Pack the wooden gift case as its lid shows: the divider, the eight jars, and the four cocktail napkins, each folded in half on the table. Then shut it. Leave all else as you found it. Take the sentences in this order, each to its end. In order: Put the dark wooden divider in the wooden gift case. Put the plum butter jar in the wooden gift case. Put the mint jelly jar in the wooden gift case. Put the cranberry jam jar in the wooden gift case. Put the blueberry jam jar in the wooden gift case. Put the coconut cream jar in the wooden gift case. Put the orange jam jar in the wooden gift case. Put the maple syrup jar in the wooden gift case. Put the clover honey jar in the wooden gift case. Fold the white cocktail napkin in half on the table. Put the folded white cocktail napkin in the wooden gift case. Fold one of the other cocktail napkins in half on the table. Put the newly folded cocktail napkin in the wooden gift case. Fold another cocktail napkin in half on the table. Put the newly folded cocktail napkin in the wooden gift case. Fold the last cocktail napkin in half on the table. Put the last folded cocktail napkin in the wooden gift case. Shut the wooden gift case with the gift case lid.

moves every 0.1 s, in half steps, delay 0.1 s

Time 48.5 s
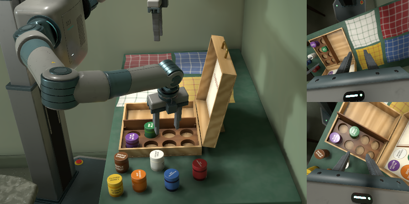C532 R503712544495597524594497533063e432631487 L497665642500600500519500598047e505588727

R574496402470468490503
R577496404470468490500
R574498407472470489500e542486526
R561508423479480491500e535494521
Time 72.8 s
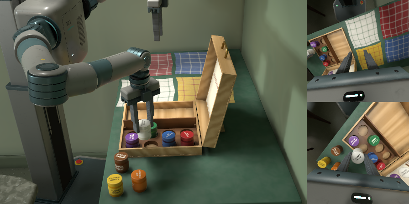C532 R480710548501600499582500557048e426627485 L497665642500600500519500598047e505588727

R447500600
R456512581
R469526559
R480538533
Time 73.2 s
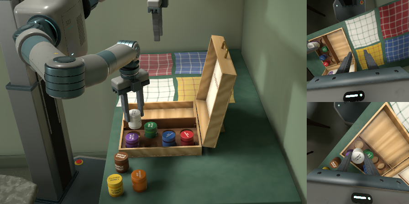C532 R471710565501600499582500557048e437625490 L497665642500600500519500598047e505588727

R490542515
R497542505
R498540501
R498526501
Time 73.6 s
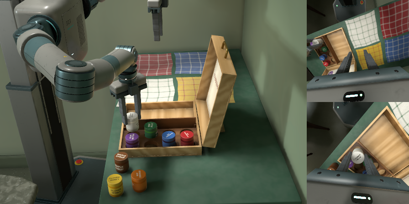C532 R469718569500600500582500557048e441630492 L497665642500600499519501598047e505587727

R498512501
hold
hold
R499500502
R501504502
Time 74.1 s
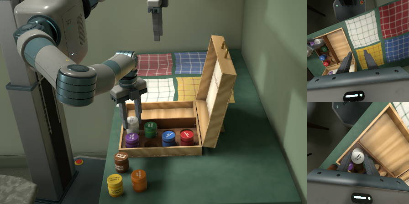C532 R469721569500600500582500557048e441633492 L497665642500600499519501598047e505587727

R500506500
R500508500
R498510501
R499514502
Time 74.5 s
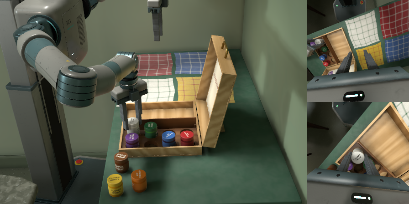C532 R470723569500600500582500557048e441633492 L497665642500600499519501598047e505587727

R499516502
R499518502e504508501
R498518501e505504503
R498516501e505504503
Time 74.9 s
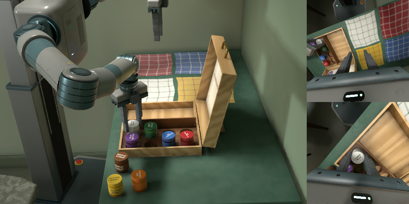C532 R470726569500600500582500557048e442635492 L497665642500600499519501598047e505587727

R498510501e502508501
hold
hold
hold
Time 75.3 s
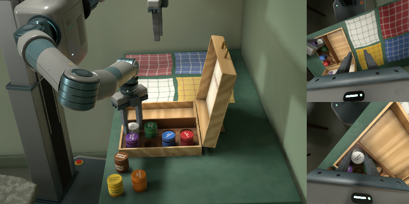C532 R470728569500600500582500557048e442636493 L497665642500600499519501598047e505588727

R499498502500500500510
R499498502500500500507
hold
hold
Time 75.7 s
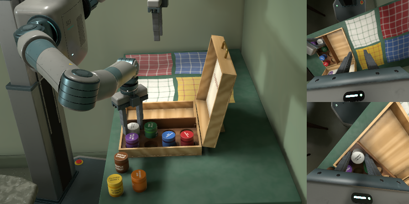C532 R470728569500600500582500557055e442636493 L497665642500600499519501598047e505588727

R498496501
R498482501
R498464501
R498452501
R496450501
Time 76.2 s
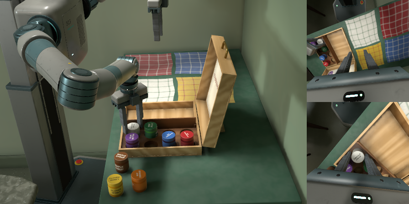C532 R470726569500600500582500557055e442635492 L497665642500600499519501598047e505588727

R497464503
hold
hold
hold
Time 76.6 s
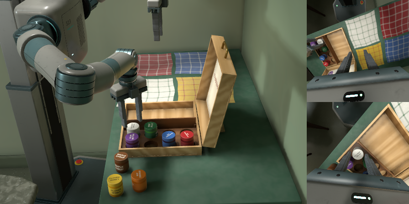C532 R469719569500600500582500557055e441631492 L497665642500600499519501598047e505588727

hold
hold
R501490481500500500503
R502482462500500500505
R504474447e444480470
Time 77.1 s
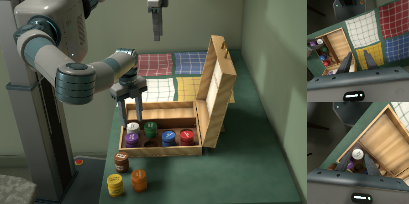C532 R469719568500600500582500557058e440631492 L497665642500600499519501598047e505588727

R504474441
R508480425
R510488408498500501503
R510494395
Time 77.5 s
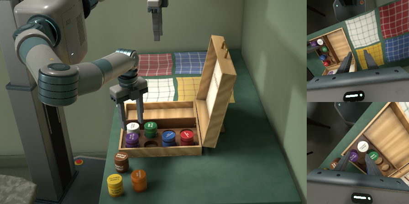C532 R471715558500600501582500557060e429628486 L497665642500600499519501598047e505587727

R509496390
R509496390
R509496390e426506481
R511496391e438506486
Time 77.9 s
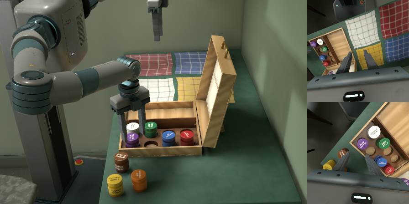C532 R473715539500600500582500557063e413630480 L497665642500600499519501598047e505587727

R511496391499500498503e445504490
R511496391
R510498393
R509508412
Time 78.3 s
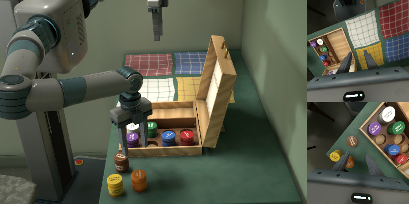C532 R475714519500600501582499557066e401631478 L497665642500600499519501598047e505587727

R506516434
R505524451
R503524460
R501518473
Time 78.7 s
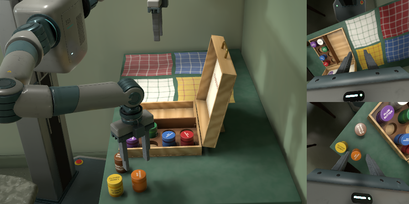C532 R476717505500600501582499557066e397633477 L497665642500600499519501598047e505587727

hold
R499500498
hold
hold
R499510504
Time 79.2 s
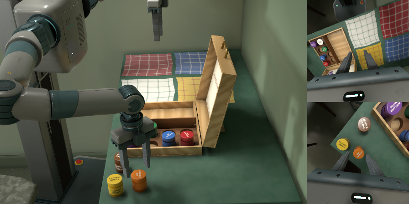C532 R476720501500600500582499557066e397634477 L497665642500600499519501598047e505587727

R501524504
R501536504
R501538504
R499538504
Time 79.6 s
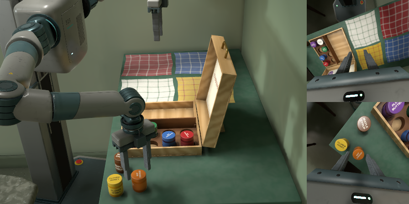C532 R477723502500600500582500557066e398635477 L497665642500600499519501598047e505587727

R499534504
R499522504
R499510502
hold
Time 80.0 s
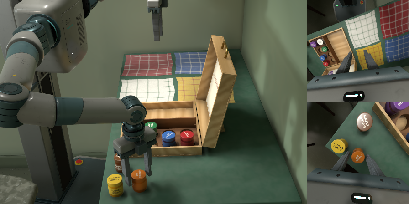C532 R477730502500600500582500557066e399637477 L497665642500600499519501598047e505587727

R499498502500500500493
hold
R499496502500500500493
hold
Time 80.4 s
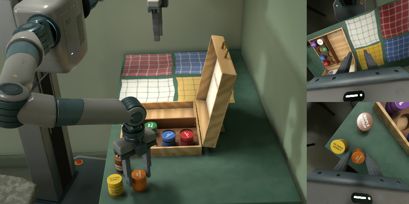C532 R477730502500600500582500557059e399637477 L497665642500600499519501598047e505587727

R499498502498500501493
hold
R499498502500500500493
hold
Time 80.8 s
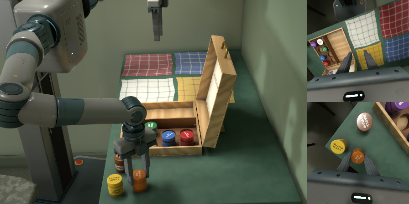C532 R477730502500600500582500557048e400637478 L497665642500600499519501598047e505587727

hold
R499498502500500500504
hold
hold
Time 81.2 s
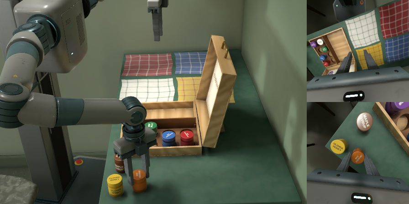C532 R477730502500600500582500557048e399637477 L497665642500600499519501598047e505587727

hold
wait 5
R499464502
R499432502e492478500
R500414508
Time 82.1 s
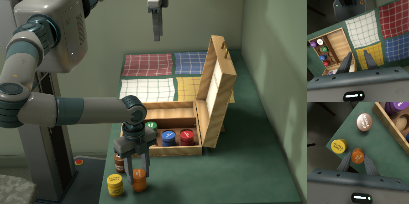C532 R477727502500600500582500557048e399637477 L497665642500600500519500598047e505587727

R500420516
R502430522
R504436528
R510456557
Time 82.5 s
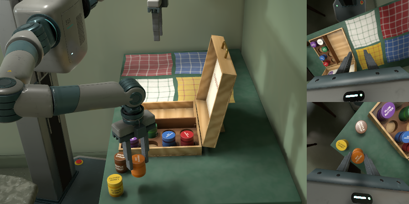C532 R477714505500600500582500557048e398633477 L497665642500600499519501598047e505587727

R515476591e555478510
R520490615
R522494623
R520494625
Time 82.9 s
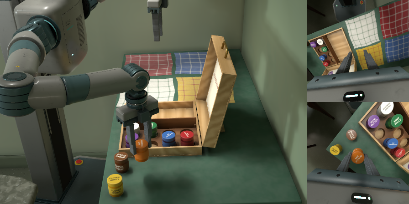C532 R480710520500600500582500557048e405629479 L497665642500600500519500598047e505588727

R518496626
R518496624
R519498619e600484539
R515510598
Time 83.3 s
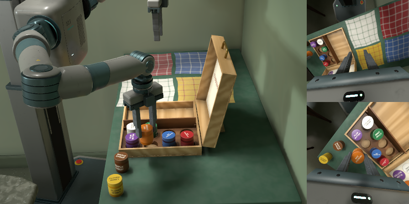C532 R484710541500600500582500557048e421627483 L497665642500600500519500598047e505588727

R511524570
R504538536
R500542515
R499542504
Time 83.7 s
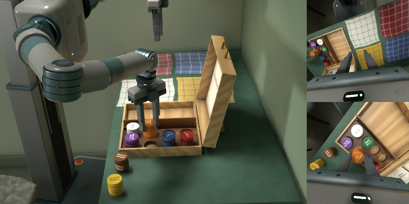C532 R486715553500600500582500557048e434627488 L497665642500600499519501598047e505587727

R498540501
R499526502
hold
hold
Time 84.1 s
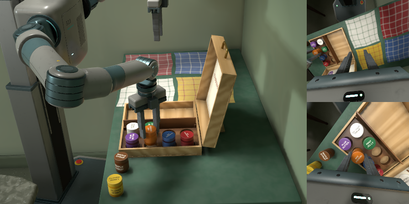C532 R486721553500600500582500557048e435631489 L497665642500600499519501598047e505587727

hold
R498500501
R498504501
R498506501
R498508501
